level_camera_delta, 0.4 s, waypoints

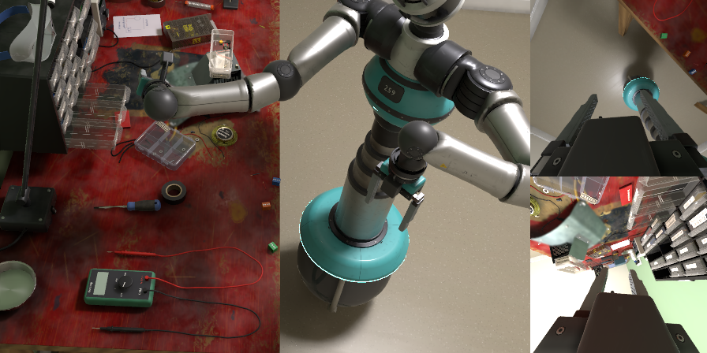R -187 1027 1074, -20 49 85, -93 -38 0, 38. L 335 1028 718, -1 100 1, -70 -1 72, 80. Camera 1274, 6 79 61, 100 -8 0

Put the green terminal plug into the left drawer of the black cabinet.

R496496499533487494500 L520500480499500499500
